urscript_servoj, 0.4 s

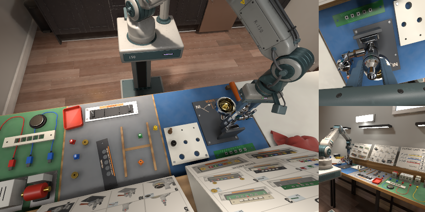R joints -32 46 -2 68 1 66 39, 607 325 216, 0 0 -100, -15 -99 0, 31. Torso joints 566. Base. Camera 826 -71 707, -48 14 -87, 18 98 6
servoj([-0.5508, 0.8092, -0.0270, 1.1842, 0.0208, 1.1499, 0.6777])
rq_move(183)
set_torso([0.566])
set_base([0.000, 0.000, 0.0000])

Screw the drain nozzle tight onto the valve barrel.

servoj([-0.6596, 0.8164, -0.2253, 1.1876, 0.1715, 1.1579, 1.4769])
rq_move(201)
set_base([0.000, 0.000, 0.0001])
